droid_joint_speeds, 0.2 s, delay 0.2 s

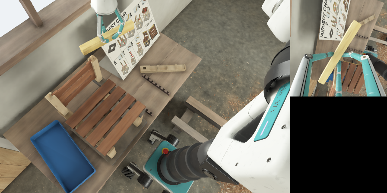R joints 86 41 -93 107 85 -85 -99, 567 -149 358, 0 0 -100, -97 25 0, 26, tips 0 -25 199, 14 9 198, -14 9 198. Torso joints 470. Base. Camera 176 205 966, 18 -36 -92, -79 -60 8

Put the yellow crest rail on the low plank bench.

[-0.19, 0.36, -0.16, 0.09, -0.25, 0.27, 0.06, 0.94, 0.000, 0.000, 0.000, 0.000, 0.000, 0.000, 0.000, 0.000, 0.000, -0.007, 0.000, 0.000, 0.00]
